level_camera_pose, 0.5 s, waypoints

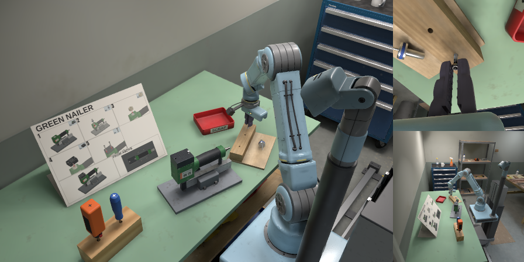R 208 937 1187, 0 100 0, -65 1 76, 7. Base. Camera 1016, 0 64 77, 100 0 0
R552734547500600500435501576007 B500500500

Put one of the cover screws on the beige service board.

R552738547500600500435501576022
